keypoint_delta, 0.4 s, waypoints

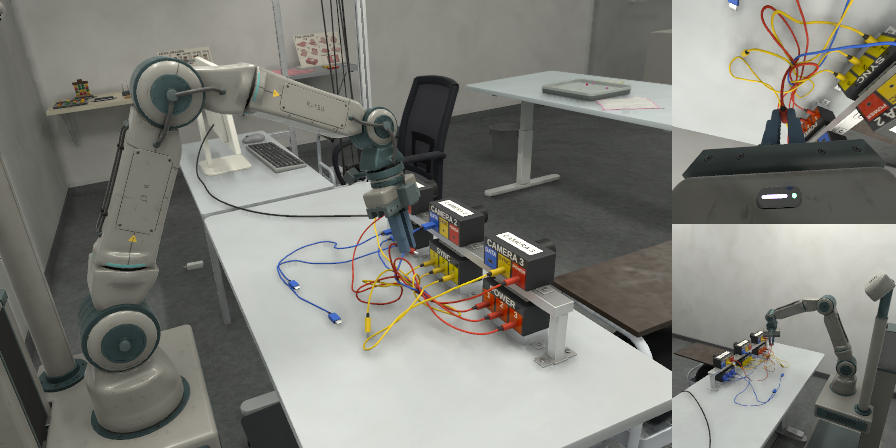R 93 435 879, 21 96 -17, 61 0 79, 9. Base. Camera 609, -4 40 92, 100 9 0

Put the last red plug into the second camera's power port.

R501483520557491540522491535 B500500500
